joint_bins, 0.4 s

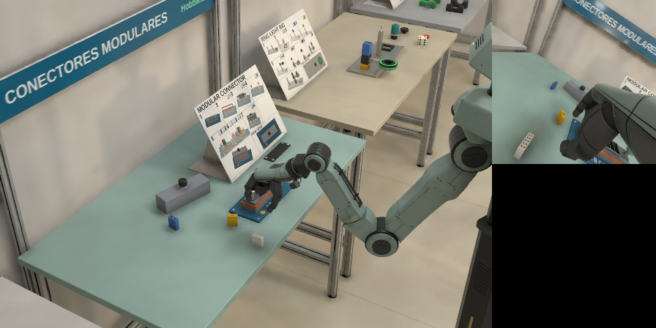R joints -45 25 123 -10 -99 15, 512 404 117, 15 18 -97, 88 42 21, 36, tips 19 18 149, 20 94 151, 8 52 89, -13 48 79. Torso joints 533. Base. Camera -816 1360 1335, 69 -47 -55, -57 -82 -1

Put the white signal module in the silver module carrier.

112 136 112 137 104 152 80 128 128 128 128 128 128 128 128 128 128 128 128 128 128 128 128
